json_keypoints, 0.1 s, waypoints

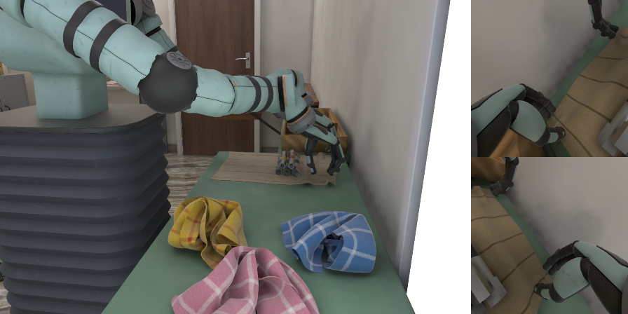R 563 6 30, 1 0 -100, 99 16 1, 25, tips 13 21 104, 18 58 105, 3 59 105. L 573 191 30, 1 0 -100, -98 18 -1, 27, tips 13 -20 104, 18 -60 105, 4 -59 105. Base. Camera 482 -786 297, -14 95 -29, 99 14 -1
{"right": {"points": [561.8, 6.0, 149.8, 540.8, 2.6, 29.5, 585.2, 9.8, 30.0], "thumb": [12.7, 20.8, 104.2], "index": [18.2, 58.1, 105.3], "middle": [3.5, 58.6, 104.8]}, "left": {"points": [571.1, 191.5, 149.8, 549.4, 195.6, 29.5, 595.9, 187.0, 30.1], "thumb": [12.6, -19.6, 104.3], "index": [17.7, -59.6, 105.4], "middle": [3.5, -59.5, 105.3]}, "base": [0.0, 0.0, 0.000]}

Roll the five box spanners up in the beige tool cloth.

{"right": {"points": [561.2, 5.2, 148.1, 532.2, 0.6, 27.8, 592.7, 10.3, 28.4], "thumb": [12.7, 10.8, 104.2], "index": [18.2, 68.0, 105.3], "middle": [3.5, 67.6, 104.8]}, "left": {"points": [571.2, 191.8, 148.0, 541.9, 197.4, 27.6, 603.7, 185.9, 28.5], "thumb": [12.6, -9.7, 104.3], "index": [17.7, -68.6, 105.4], "middle": [3.5, -68.4, 105.3]}, "base": [0.1, 0.0, 0.000]}
